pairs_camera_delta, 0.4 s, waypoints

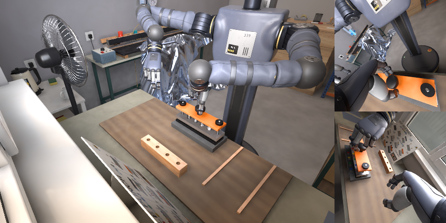R -44 -124 913, 1 83 56, -10 56 -82, 36, tips 15 21 125, 24 72 125, 6 72 125, -10 40 66, -22 40 59. L 133 -18 806, 1 82 57, -17 56 -81, 47, tips 17 -16 124, 24 -77 125, 6 -78 125, -10 -41 62, -22 -40 55. Base. Camera 596, -1 -82 -57

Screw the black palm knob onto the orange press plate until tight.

R: position x=-1 y=+0 z=+0 grip=+1 thumb thumb_x=+0 thumb_y=+0 thumb_z=+0 index index_x=+1 index_y=+0 index_z=+0 middle middle_x=+1 middle_y=+0 middle_z=+0 ring ring_x=+0 ring_y=+0 ring_z=+0 little little_x=+0 little_y=+0 little_z=+0 | L: position x=+5 y=-21 z=-14 rotation rx=+0.4 ry=-0.2 rz=-0.2 grip=+1 thumb thumb_x=-1 thumb_y=+0 thumb_z=+0 index index_x=+0 index_y=+0 index_z=+0 middle middle_x=+0 middle_y=+0 middle_z=+0 ring ring_x=+0 ring_y=+0 ring_z=+4 little little_x=+1 little_y=+1 little_z=+4 | base forward=+0 left=+0 turn_left=+0.0
